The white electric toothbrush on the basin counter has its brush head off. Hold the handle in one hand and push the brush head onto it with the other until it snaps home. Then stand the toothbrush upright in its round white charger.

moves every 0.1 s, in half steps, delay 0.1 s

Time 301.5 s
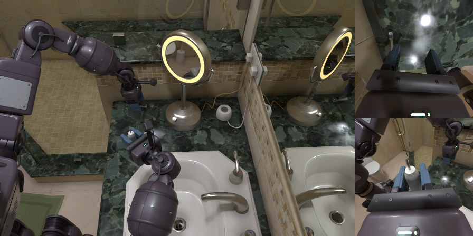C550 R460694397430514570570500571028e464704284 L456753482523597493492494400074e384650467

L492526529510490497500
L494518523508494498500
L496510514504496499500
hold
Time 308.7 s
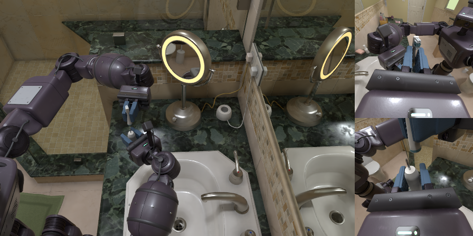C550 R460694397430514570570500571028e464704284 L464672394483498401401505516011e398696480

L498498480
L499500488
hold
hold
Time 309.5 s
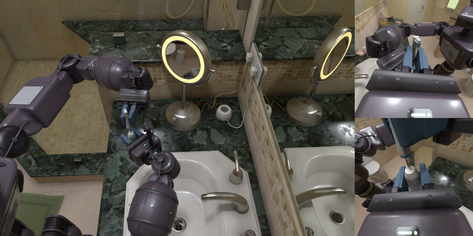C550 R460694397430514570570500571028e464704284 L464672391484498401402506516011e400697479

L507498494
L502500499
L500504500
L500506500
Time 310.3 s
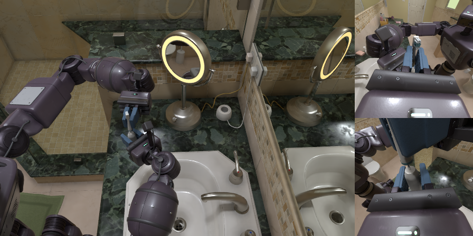C550 R460694397430514570570500571028e464704284 L465674390484498401402506516011e400698479

hold
L500510500
L500520500
L500528500
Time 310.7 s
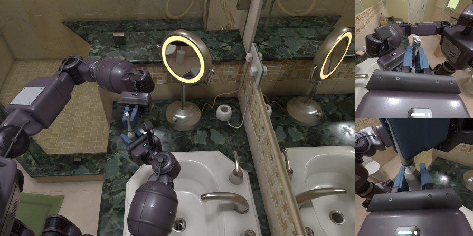C550 R460694397430514570570500571028e464704284 L465675390484498401402506516011e400699479

L500532500
L500532500
L499534498
L499528498
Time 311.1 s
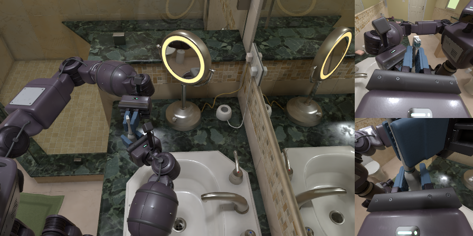C550 R460695397430514570570500571028e464704284 L465679390484497401401506516011e399701479

hold
hold
L499510498
L501502498
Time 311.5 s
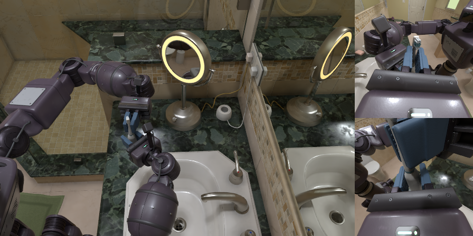C550 R460695397430514570570500571028e464704284 L464679390484497401401506516011e399701479

L501494498e502488499
L500492500
L500494500
hold
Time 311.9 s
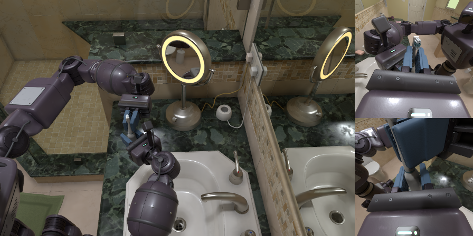C550 R460693397430513570570499571028e464703284 L465677390484498401402506516011e400699479

hold
hold
hold
hold
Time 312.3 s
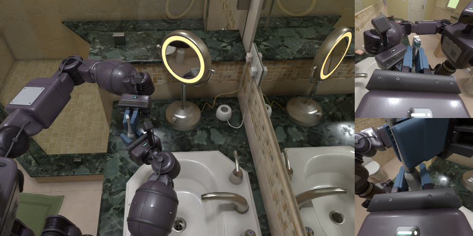C550 R460693397430514570570499571028e464704284 L465677390484498401402506516011e400699479

L500498500500500500531
hold
hold
hold
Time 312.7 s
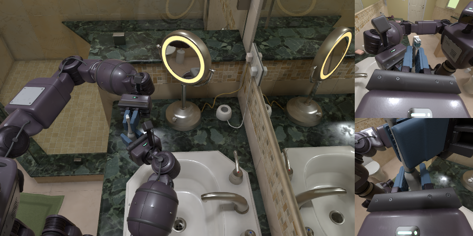C550 R460693397430514570570500571028e464703284 L465677390484498401402506516013e400699479

hold
hold
hold
hold
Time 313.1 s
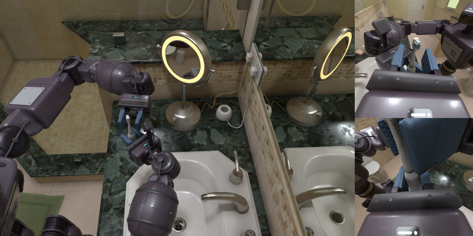C550 R460694397430514570570500571028e464704284 L465677390484498401402506516042e400699479

L500500508
L502500520
L506504536500500500505
L508512550502500499500
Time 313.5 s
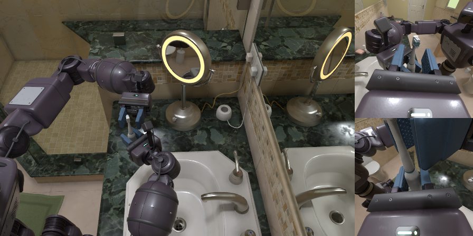C550 R460694397430514570570500571028e464704284 L465677394484498401401506516042e398698480

L510536549511500501508
L507566538519500501500
L506592521526500503506e488494503
L505608511530498504500
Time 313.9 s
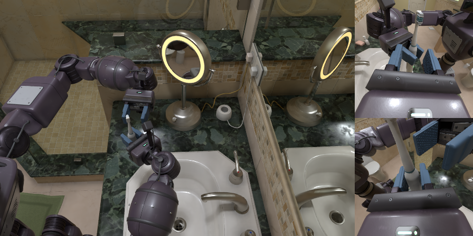C550 R460694397430514570570500571028e464704284 L467689402484509402401503517053e395698481

L500600494528498503500
L496584470521500500500
L495556452513500501495
L493528446
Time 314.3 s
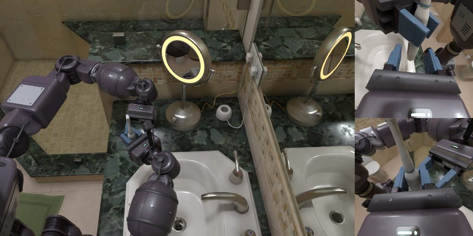C550 R460694397430514570570500571028e464704284 L466707397484524404401500516053e396700481

L492510450502500499490
L493502460
L497500474
L499500488
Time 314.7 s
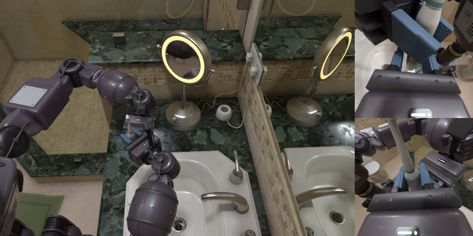C550 R460694397430514570570500571028e464703284 L465708388484525404401500517043e399702480

hold
hold
L500500500498500501460
L500500500498500501460
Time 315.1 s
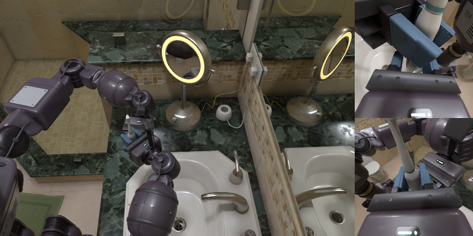C550 R460694397430514570570500571028e464703284 L465708388484524404401499516043e399703479

L500500500500500500460
hold
L498500501500500500461
hold
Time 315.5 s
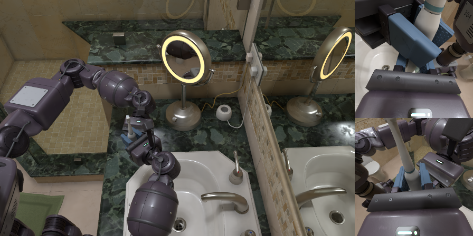C550 R460694397430514570570500571028e464703284 L465708388484524404401500517029e399703479

hold
hold
hold
hold
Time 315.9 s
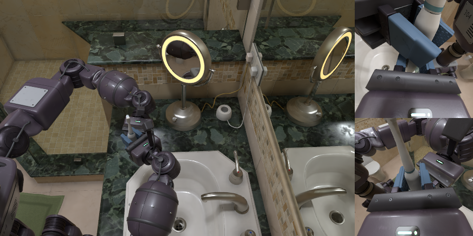C550 R460694397430514570570500571028e464703284 L465708388484524404401500517029e399703480

hold
hold
R500500500500500500521
hold
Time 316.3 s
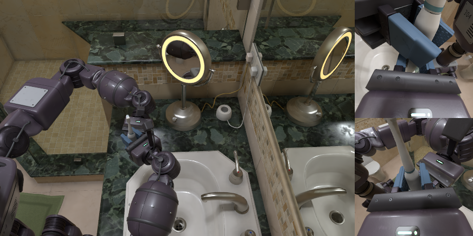C550 R460694397430514570570500571028e464703284 L465708388484524404401500517029e399703480

hold
hold
hold
hold
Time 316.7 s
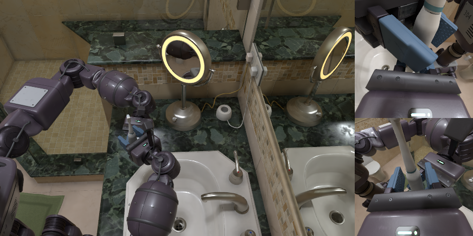C550 R460694397429514569570500571048e464703284 L465708388484524404401499516029e399703480

R507498494500500500503
R518496484
R533494470500502500505
R544492456
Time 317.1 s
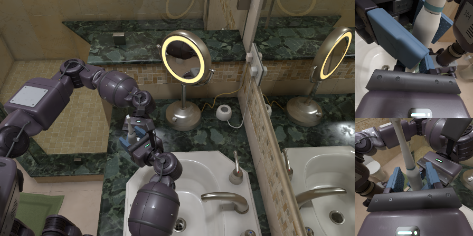C550 R463693394430514570570500571056e464703282 L465708388484524404401499516029e399703479

R548490451 L502500508
R550490450 L505500524500498500500
R544492456 L505504534499492498500e474484512
R534494465 L504510534496484495500e461478515
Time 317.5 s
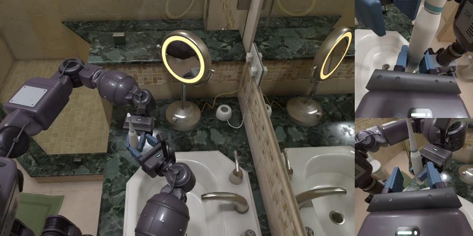C550 R473691384430514570571500571056e465703277 L465708392486524404401500514029e396701481

R521496479 L501520533492474494500
R508496491 L501524533490466493500
L499528534489462491500
L499530534489460491500e435468512
